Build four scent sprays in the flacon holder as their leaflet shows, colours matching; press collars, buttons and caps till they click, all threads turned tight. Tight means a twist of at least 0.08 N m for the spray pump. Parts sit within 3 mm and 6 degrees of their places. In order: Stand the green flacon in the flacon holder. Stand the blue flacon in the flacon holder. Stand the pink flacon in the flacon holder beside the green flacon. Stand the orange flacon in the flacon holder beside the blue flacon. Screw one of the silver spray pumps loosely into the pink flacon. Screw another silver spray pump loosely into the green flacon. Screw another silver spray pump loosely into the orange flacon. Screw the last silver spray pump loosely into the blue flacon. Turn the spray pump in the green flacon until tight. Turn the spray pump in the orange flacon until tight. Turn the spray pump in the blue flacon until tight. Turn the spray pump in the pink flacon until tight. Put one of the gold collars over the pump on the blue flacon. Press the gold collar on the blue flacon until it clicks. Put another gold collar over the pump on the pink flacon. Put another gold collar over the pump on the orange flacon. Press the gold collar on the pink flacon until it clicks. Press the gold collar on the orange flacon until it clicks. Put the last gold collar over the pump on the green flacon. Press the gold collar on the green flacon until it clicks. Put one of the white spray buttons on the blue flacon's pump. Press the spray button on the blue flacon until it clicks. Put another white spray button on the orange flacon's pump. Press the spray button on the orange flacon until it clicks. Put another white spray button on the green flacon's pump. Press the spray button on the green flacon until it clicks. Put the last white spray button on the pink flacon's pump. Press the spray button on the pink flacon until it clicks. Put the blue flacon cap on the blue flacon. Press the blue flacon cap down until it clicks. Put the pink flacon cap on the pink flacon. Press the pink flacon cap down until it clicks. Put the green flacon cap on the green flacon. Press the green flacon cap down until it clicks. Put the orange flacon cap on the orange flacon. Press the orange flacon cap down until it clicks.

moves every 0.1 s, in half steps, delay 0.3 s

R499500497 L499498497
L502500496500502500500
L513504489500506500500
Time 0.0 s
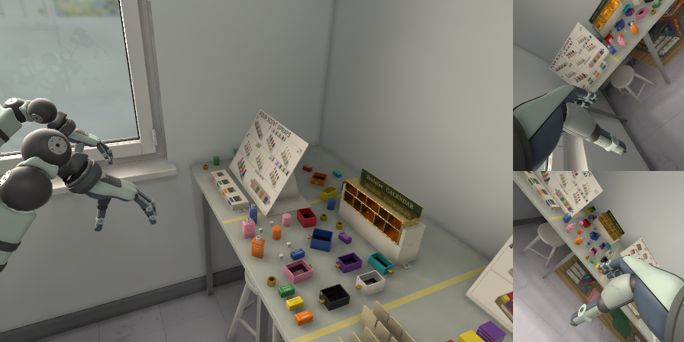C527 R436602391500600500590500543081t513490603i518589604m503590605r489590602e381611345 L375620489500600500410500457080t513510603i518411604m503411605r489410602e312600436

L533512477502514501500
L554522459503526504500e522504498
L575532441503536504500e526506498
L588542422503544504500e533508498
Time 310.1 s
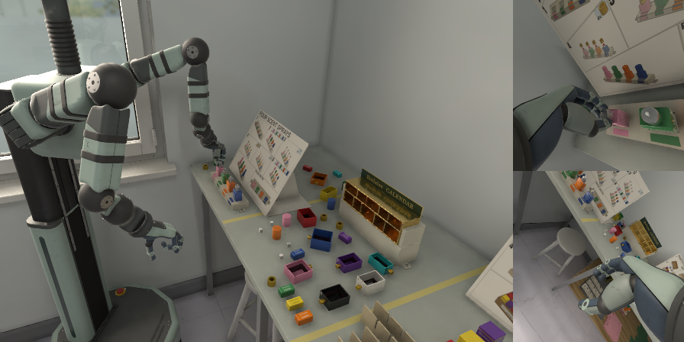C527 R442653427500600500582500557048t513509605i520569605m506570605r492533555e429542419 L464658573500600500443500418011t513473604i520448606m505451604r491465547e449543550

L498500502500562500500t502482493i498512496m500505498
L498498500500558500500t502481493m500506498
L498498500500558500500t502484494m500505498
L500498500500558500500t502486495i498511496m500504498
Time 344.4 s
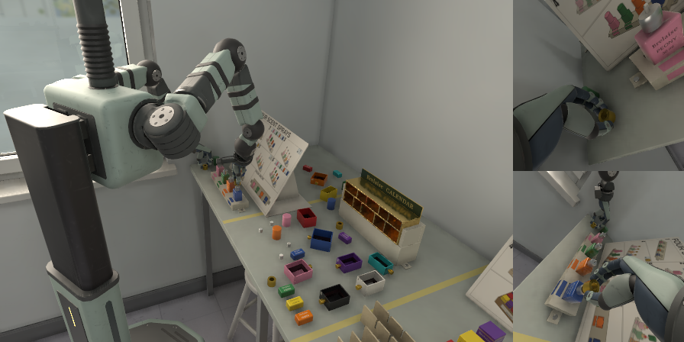C527 R486653524499600500483500598017t513525604i520554605m505553605r492536547e482539493 L444673598500600500424500435017t513477604i520447606m505448605r491465549e405564555

Lt501492498i498506498m500502499r500500499
Lt501494499m500501500
Lt501495499i499505499r500501501
Lt501496499r500501502
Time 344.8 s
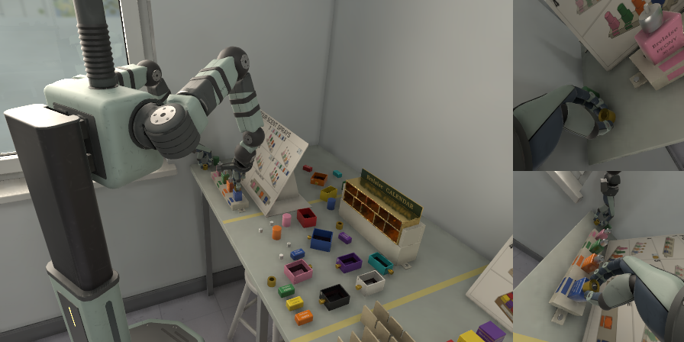C527 R486657524500600500482500598016t513524604i520554605m505553605r492536547e484543494 L444673598500600500424500435017t513477604i520447606m505448605r491464548e405563555

Lt501495499i500504499m500501500r500501503
hold
Lt501496500m501500500r500500502
hold
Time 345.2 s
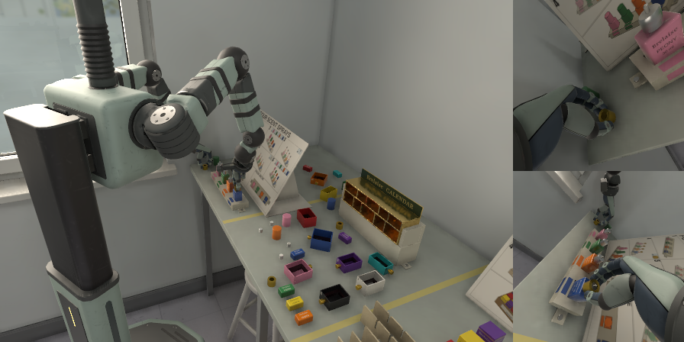C527 R486657524500600500482500598016t513525604i520554605m505553605r492536547e484543494 L444673598500600500424500435018t513478605i520447606m505447605r491465549e405563555

Rt501508498i500496499m500496498 Lt501497499i499503499r500500502
R499498498t500499500i500499500m500499500
Ri500501500m500501500 Lr500501502
Lt501495499
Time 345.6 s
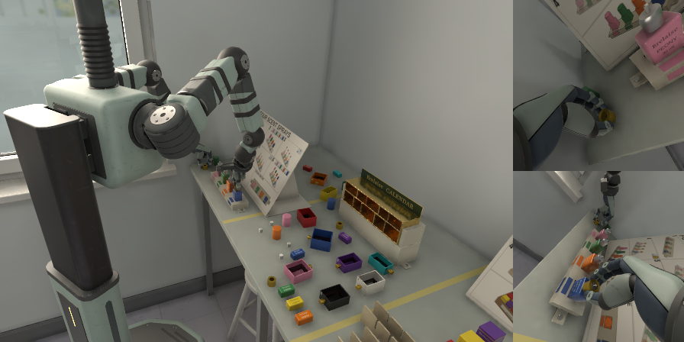C527 R486657524500600500482500598017t513524604i520554605m505553605r492536547e484543494 L444673598500600500424500435019t513478605i520447606m506447605r491465551e405563555

R499492498t500500499i500501500m500501500 Lt501492499i499504499m499502499r501500500
R499480498t500499500i500501500m500501500 Lt501488497i499506498m499504498r500500498
R501474497t500497500i500504500m500503500
R500476496 Lr500500498
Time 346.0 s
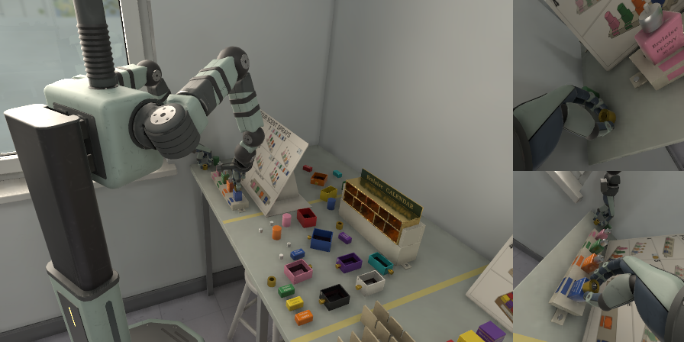C527 R486656524500600500482500598020t513522604i520555605m505555605r492536547e484543494 L444673598500600500424500435018t513478604i520447606m506447605r492466553e405563555

R500484496i500502500m500504500r500499502 Lt501491498i499507498m500503499r500500498
Rr500499504 Lt501490498r500500498
Rr500499505
Rt500499501i500501500r500499505 Lr500499498
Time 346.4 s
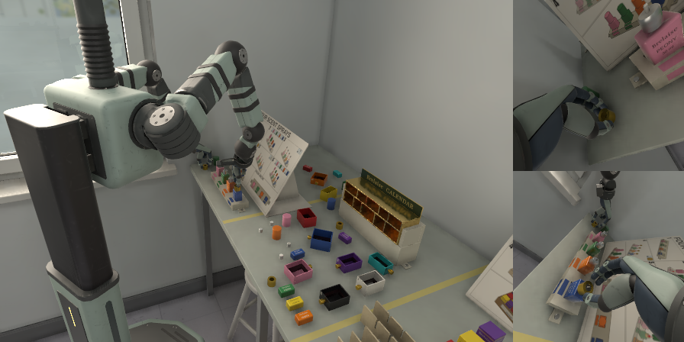C527 R486652524500600500483500598025t513520604i520559605m505558605r492535547e483539493 L444673598500600500424500435017t513477604i520446606m505447605r492466551e405563555

R499498498r500499504
Rt500503500i500497500m500496500r500500503 Lt501493498i499506499m500502499
R499500498t500505500i500495500m500495500 Lt501494499i499505499r500499500
Rt500505500m500495500 Lt501495499m500501500r500500501
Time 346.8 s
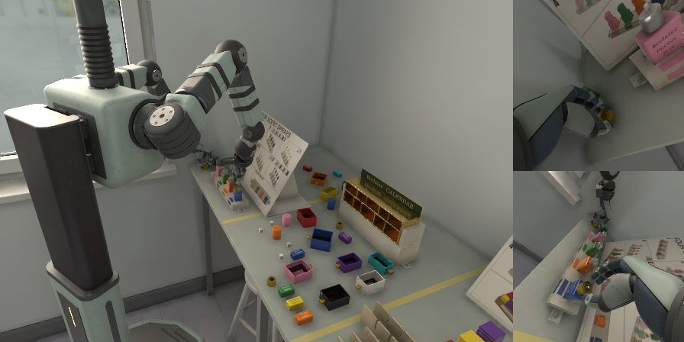C527 R486652524500600500482500598028t512519605i520559605m505560605r492534554e482538493 L444673598500600500424500435017t513477605i520447606m505447605r492465548e405564555

R499502498t500504500i500495500m500495500 Lr500500502
Rt500504500i500495500m500495500
Rt500504500i500495500m500495500 Lt500495499i500504499r500500502
R501500497t500504500i500495500m500495500 Lt500496499
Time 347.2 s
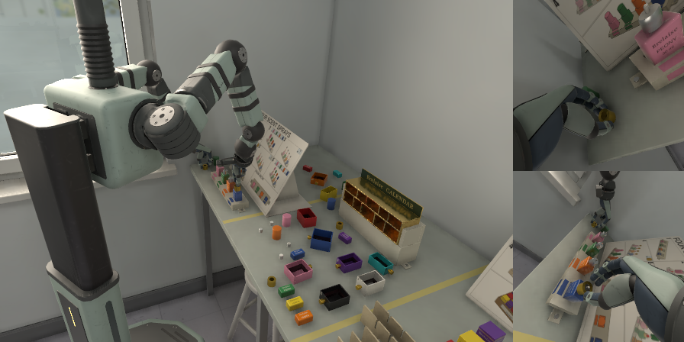C527 R486652524500600500482500598018t513524605i520554605m505554605r492534555e482539493 L444673598500600500424500435018t513478605i520447606m505447605r492465549e405563555

Rt500505500 Lm500501499r500501502
R499502498t500504499i499498499m500498499 Lt501497499
Rt500501500i500499500 Li499503499r500501502
R499504498t500501500 Lt501494499i499504499r500500501
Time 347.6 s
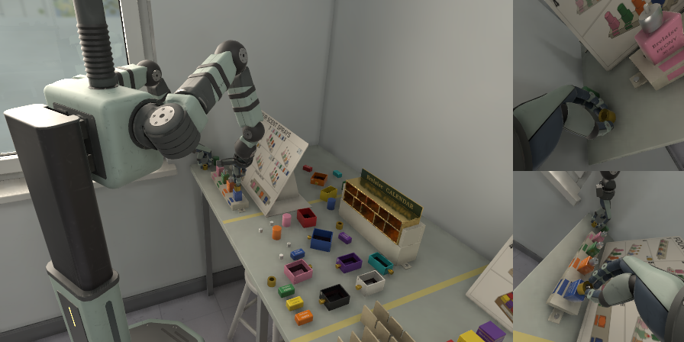C527 R486652524500600500482500598007t513529605i520548605m505548606r492534555e483539493 L444673598500600500424500435018t512478605i521447606m505447605r492465551e405563555

R499510498 Lt501490498i499505498m500503499r500500499
R499514498m500500501 Lt502486497i499507498m500504499r500500498
R500514496 Lr500500498
R500516496 Lt502488497i498508498r500500498
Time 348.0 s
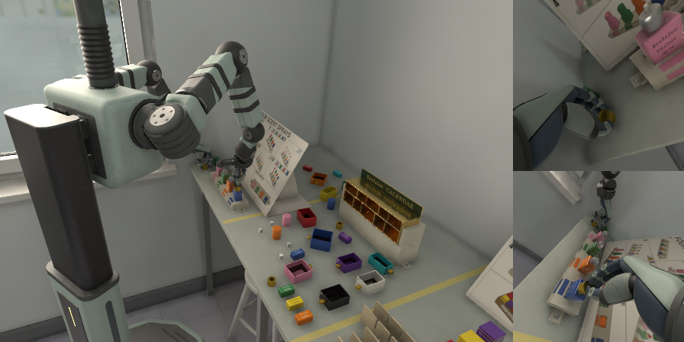C527 R486654524500600500482500598004t513531604i520547605m505547605r492534555e483540493 L444673598500600500424500435018t512478604i520447606m505447605r492466552e405564555

R500520496m500501501 Lt501491498i498507498r500500498
R500522493i500503501m500502501 Lt501494498i498506498m500502499r500499498
R500524493m500503501 Lt501495499
R500526493t501503499m501504501 Lt501495499i499505499m500501500r500499500
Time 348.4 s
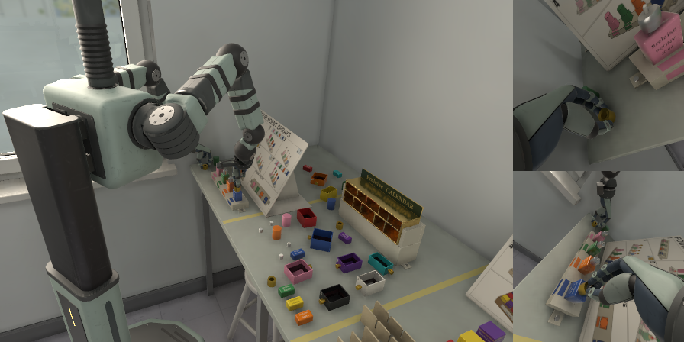C527 R486654525500600501483499598004t512529605i520545604m505545604r492534555e484541493 L444673598500600500424500435017t512476604i520446606m505447605r492466549e405564555

Ri500505502 Lt501493499m500501500r500500501
Rt501504499m501504502 Lt502490498i499506499m500502500
Ri501506502m500504502 Lt501492498m500502499
Rt502505499 Lt501494499i499505498
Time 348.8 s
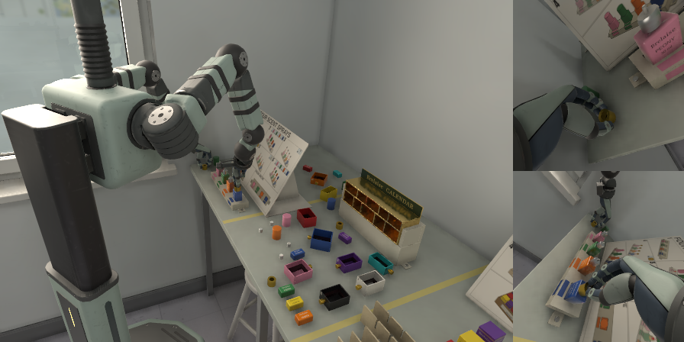C527 R486654525500600502483498598004t512529605i519545604m505546604r492534555e484542493 L444673598500600500424500435018t512478605i520447606m505447605r492465549e405564556

R502518492t502500499i501512502m500509502 Lt501495499m500501499
R502504492t502496499i501517502m500514502 Lt501496499r500500501
R501494494t502493500i501519502m500516502 Li500504499
R501490497t501492501i501517502m500514502 Lt501494499r500500501
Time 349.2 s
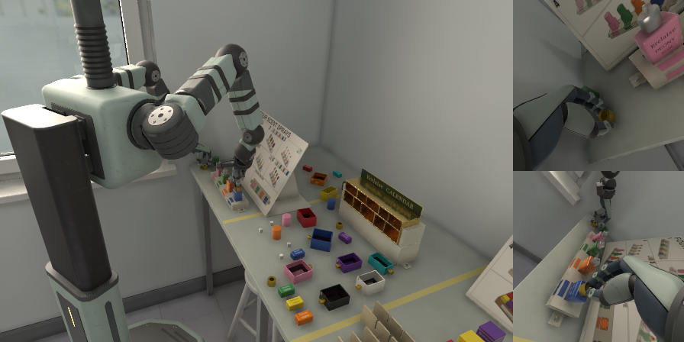C527 R486654524499600501483499598005t512530604i519546604m505548604r492534555e484541493 L444673598500600500424500435018t513478605i520447606m505447605r492465549e405564555

R498488497t500496501i501507500 Lt501489498i499506499m500502500
R498484497t499498500i500496499m500497499 Lt501488497i499507498m500503499r500500499
R498486497i500492499m500493499 Lt501490497r500500498
Lt501493498i499506498m500502499
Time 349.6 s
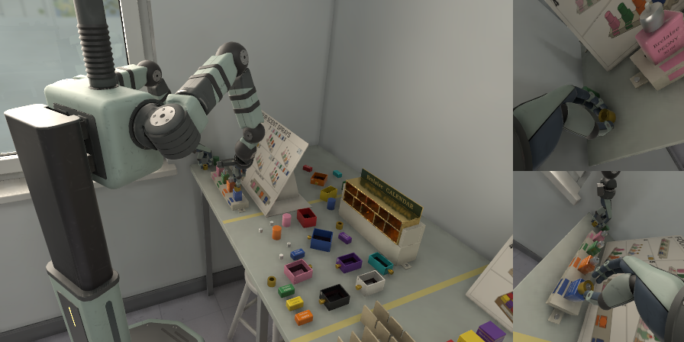C527 R486653524499600500482500598030t513522605i520565606m505564606r492534555e483539493 L445673598500600500424500435018t513477605i520447606m505447605r492465550e405564555

Ri500496500 Lt501495499
Li499505499m500501500
Rm500499500 Lt502493499r500500501
Lt502492498
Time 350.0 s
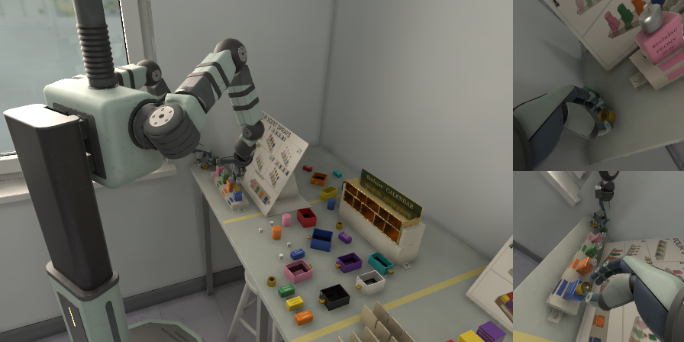C527 R486651524500600500482500598023t513522604i520557605m505558605r492534555e482538492 L444673598500600500424500435017t512477604i520447606m505448605r492465548e405563555

Lt502494499
R501486497t500496500i500504500m500504500 L499488498t501495499
R501466497t500495500i500506500m500505500 L499472498r500500501
R508440490i500505500 L503450493t501496499m500500499
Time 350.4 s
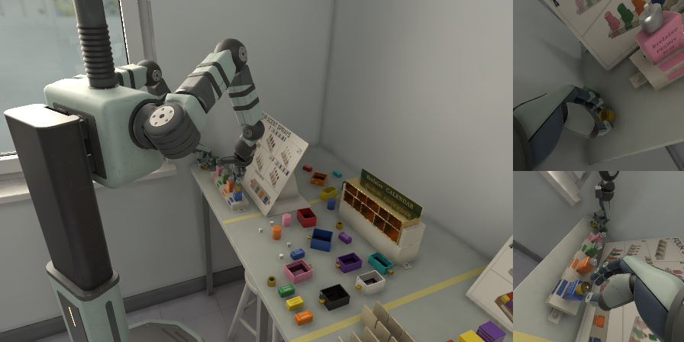C527 R486651524500600500482500598022t513522604i520557605m505557605r492534555e482538492 L444673598500600500424500435018t513477604i520446606m505447605r492465549e405563555

R517420482 L508428486i499504499r500501502
R535418469500512500500t500499500m500501500 L520422471500506500500t501497499
R551432454500536500500e484444458 L534428453500514500500t501494499m500501500
R567454444500554500500 L546442438500520500500t501491498i499506498m500502500
